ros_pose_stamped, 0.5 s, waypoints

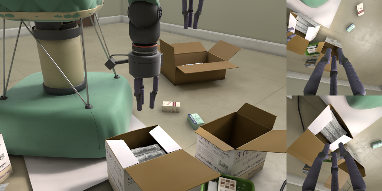R 350 -308 295, 0 0 -100, -41 91 0, 29. L 485 -94 476, 0 0 -100, 0 100 0, 20. Camera 389 -923 618, -6 90 -44, 100 7 0
right_pose: {position: {x: 0.3502, y: -0.3081, z: 0.2955}, orientation: {x: 0.207, y: -0.978, z: -0.001, w: 0.001}}
right_gripper: {position: 0.0287}
left_pose: {position: {x: 0.4853, y: -0.0938, z: 0.4757}, orientation: {x: 0.001, y: -1.000, z: 0.001, w: 0.002}}
left_gripper: {position: 0.0201}

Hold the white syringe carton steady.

right_pose: {position: {x: 0.3295, y: -0.2506, z: 0.2091}, orientation: {x: 0.261, y: -0.965, z: 0.000, w: 0.001}}
right_gripper: {position: 0.0237}
left_pose: {position: {x: 0.4859, y: -0.0942, z: 0.4758}, orientation: {x: 0.001, y: -1.000, z: 0.000, w: 0.002}}
left_gripper: {position: 0.0000}
